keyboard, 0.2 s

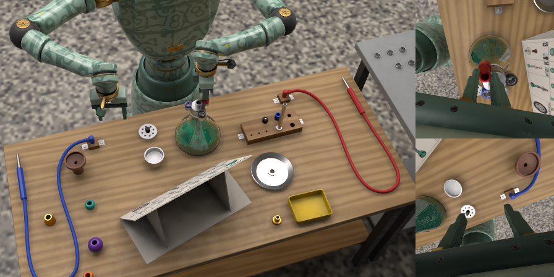R -267 1465 1039, 0 100 -1, -100 0 -9, 68. L 38 1480 1151, 1 100 0, 1 0 -100, 20. Base. Camera 1719, 3 84 55, 100 -3 0

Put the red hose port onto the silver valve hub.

L> e26 x6
